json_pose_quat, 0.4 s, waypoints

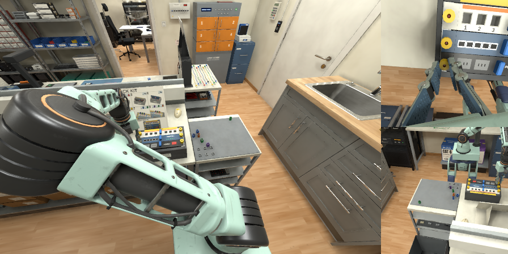R 440 312 137, 0 0 -100, 28 -96 0, 18. Base. Camera -1 118 675, 67 -14 -72, -21 -98 0
{"arm": {"position": [0.440, 0.312, 0.137], "rotation": [0.001, 0.990, 0.141, -0.002], "gripper": 0.018}, "base": [0.000, 0.000, 0.000]}

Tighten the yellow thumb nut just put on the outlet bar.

{"arm": {"position": [0.439, 0.313, 0.137], "rotation": [0.001, 0.989, 0.145, -0.002], "gripper": 0.033}}
